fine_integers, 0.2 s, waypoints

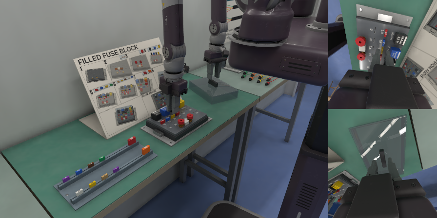R 345 -271 91, 0 1 -100, -49 -87 0, 32. L 346 87 77, 0 -1 -100, 99 -17 0, 16. Base. Camera -96 810 554, 48 -72 -49, -83 -56 1
34473,-27113,9066,-30344,7961,97,3181,34640,8715,7667,23965,20220,-12,1620,0,0,0

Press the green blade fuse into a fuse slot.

34523,-27024,9077,-30420,7987,168,3181,35707,13873,7791,24016,20284,25,1601,86,20,1
